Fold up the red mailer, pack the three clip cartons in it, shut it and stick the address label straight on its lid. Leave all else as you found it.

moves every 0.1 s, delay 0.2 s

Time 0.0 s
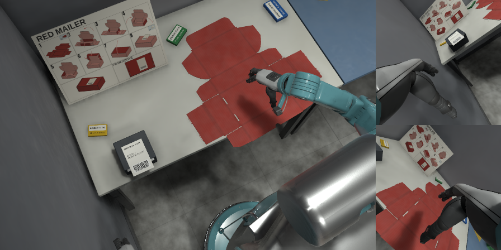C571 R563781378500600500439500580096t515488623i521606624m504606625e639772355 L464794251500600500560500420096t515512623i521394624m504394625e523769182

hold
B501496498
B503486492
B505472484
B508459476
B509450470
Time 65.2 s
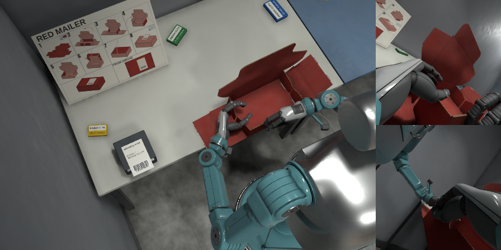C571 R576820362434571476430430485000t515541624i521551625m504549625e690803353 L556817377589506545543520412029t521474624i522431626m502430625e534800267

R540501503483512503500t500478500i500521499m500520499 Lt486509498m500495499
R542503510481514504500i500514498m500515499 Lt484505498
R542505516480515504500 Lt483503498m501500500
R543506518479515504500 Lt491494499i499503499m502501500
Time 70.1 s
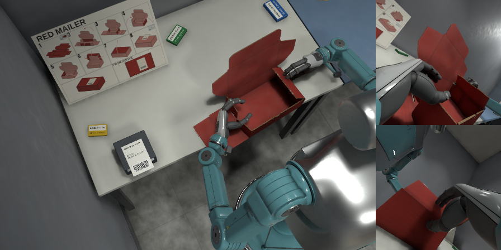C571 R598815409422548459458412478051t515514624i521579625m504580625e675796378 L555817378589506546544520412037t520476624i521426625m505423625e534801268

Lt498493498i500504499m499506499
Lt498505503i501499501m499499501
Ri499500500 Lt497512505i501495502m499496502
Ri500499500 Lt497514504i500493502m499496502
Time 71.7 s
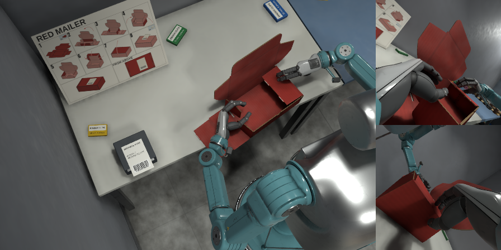C571 R593818410430572503434437459036t515520624i521572625m504571625e687799369 L556817377589506545544520412024t520469623i521429625m505430625e534800267

R497510497511501485500 L502506499
R497511498510500484500t502504500i500497500m500498500 L503502499
R498514499510500483500 L504498500
R500513500510500483500 L506495502
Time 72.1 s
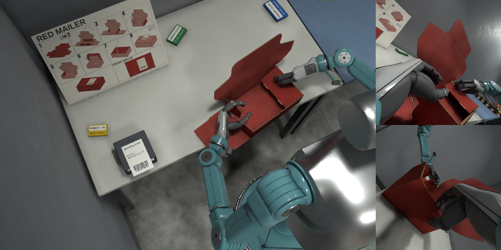C571 R592821410445581521422459452033t514522624i521570624m504570625e691797370 L556817377589506545544520412025t520470623i521430626m505430625e534800267

R502513501510500484500 L508491504
R503511501509500485500t500504500i500495500m500498500 L507485504t498503501i500499500m500499501
R503508501508500487500t500504499 L504482503t499502500m500499500
R502505501505500492500t500506499i500495499m500497499 L501488502
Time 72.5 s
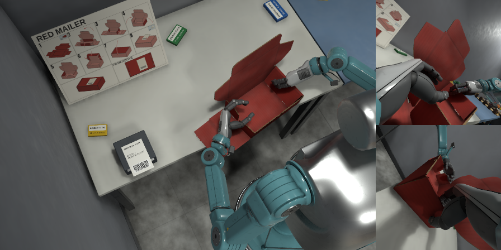C571 R592826410464587533416485448029t515525624i521569625m504568625e689796374 L558815377589506546544519412031t516476624i521430626m504429625e534800266

Rt501507499i500494499m500497499
R501502500500500499500t501506499m500497499
R500501500t501503500i500496500m500498500
Rt501500500i500497499m500499500 L500500500
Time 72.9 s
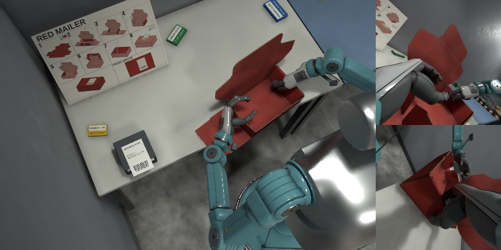C571 R594827411475588540415500447022t515529623i521566625m504566624e687795376 L559810378589506546544519412034t515478624i521429626m504429625e533799266

R500502501499499500500t501503499i500496499m500499500
R500502504498497501500t501511497i500492498m500497499
R499501508498494503500t501512497i500491498
R499501510497493504500t501513497i500490498m500496499
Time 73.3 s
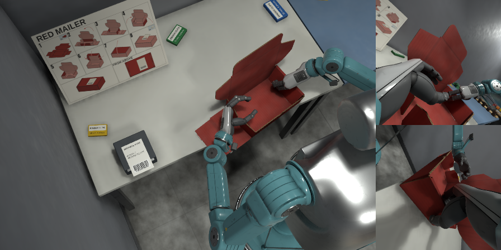C571 R594827411475588540415500447022t515528624i520565625m504565624e687795376 L559810378589506546544520412034t515478624i521429626m504429625e533799266

R499500510497493505500t501514496i500489497m500495499
R500500507496494506500t501515496i500488496m500494499
R501500505494495507500t501516495i500487495m500494498
R502500504493496508500t501516495i499486495m500493497
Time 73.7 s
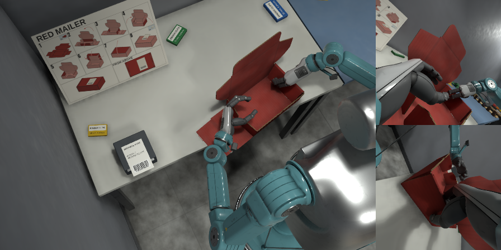C571 R593827414467588533421493440019t516530623i521564625m504564624e687793379 L559810378589506546544520412034t515478624i521429626m504429625e533799266

R503500503493496508500t501517494i499485495
R503499502493496508500t502518494m500492497
R502499502494496508500
R501499502496497505500t504520494i500484495m500491497
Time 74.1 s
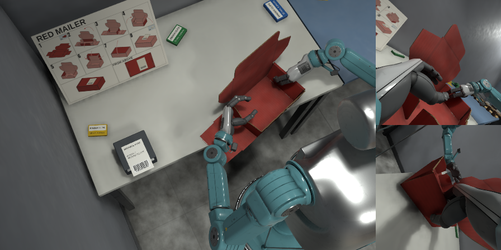C571 R594827415456587523426480436017t514531623i521563625m504563625e687793379 L559810378589506546544519412034t515478624i521429626m504429625e533799266

hold
Rt504521493i499483494m501490496
Rt503522492i499482493m501490495
Rt503523491
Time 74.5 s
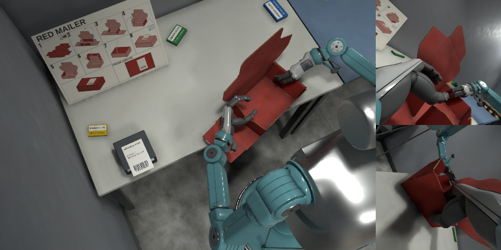C571 R594827416449584516431471434016t515532623i522563625m504563625e686793380 L559810378589506546544520412034t515478624i521429626m504429625e533799266

Rt504524491i499481492m500489495
R500500499
R501500498t504525490i498481492
Rt504527489i498480492m501487495
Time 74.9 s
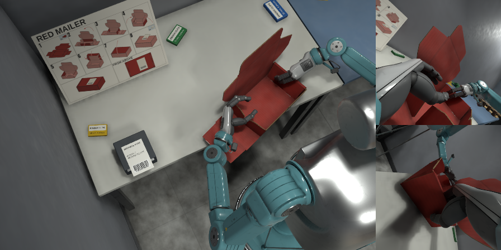C571 R594827415449585516430471434015t515533623i522562625m504562625e686793380 L559810378589506546544520412034t515478624i521429626m504429625e533799266

hold
Rt503523490i499482493m501488495
Rt503524489i500481492m500487494
Rt503525489i501480491
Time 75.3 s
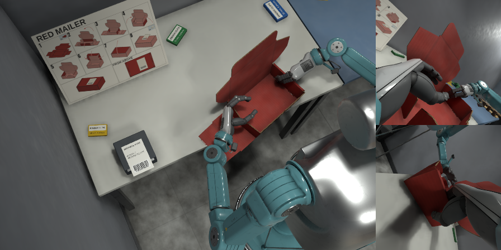C571 R594827415449585516431471434004t516539622i519557624m505559624e686793379 L559810378589506546544520412034t515478624i521429626m504429625e533799266

R500500499504502501500t503523490i503482492m500490495
R500502497512504502500t503517494i503487495m500493497
R500504496519506502500t500511496i499490496m500494497
R500504496521507503500t499508497i497493497m500495497
